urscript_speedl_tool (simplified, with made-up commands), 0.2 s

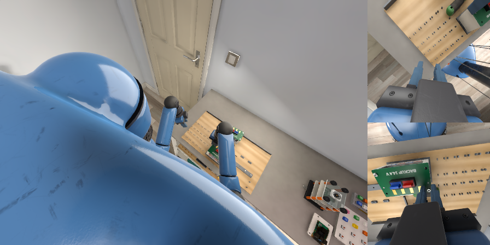R 205 776 267, 0 100 0, -79 0 61, 15. L 8 719 389, 32 95 -2, -5 0 -100, 30. Base. Camera 874, 0 88 48, 100 0 0

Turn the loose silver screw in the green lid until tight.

right: speedl(in_tool([0.000, 0.000, 0.000, 0.00, 0.01, -1.61]), a=5)
right: rq_move(255)
left: speedl(in_tool([0.000, 0.000, 0.000, 0.00, 0.00, 0.00]), a=5)
left: rq_move(173)
set_base([0.000, 0.000, 0.00])
